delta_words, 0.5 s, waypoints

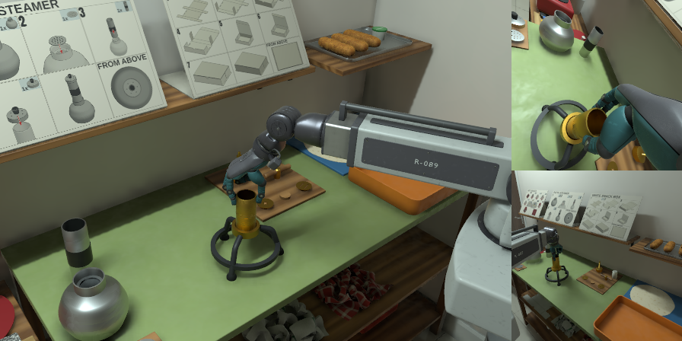R -5 726 1056, 14 99 3, -98 13 17, 44, tips 15 17 122, 24 76 123, 6 75 123, -8 29 70, -16 30 61. Base. Camera 1709, 1 52 85, 100 -3 0

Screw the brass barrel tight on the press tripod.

R right 2 down 3 away 1 cw 68 close 15t503527493i499486498m500484496r500499495l500501498 B500500500
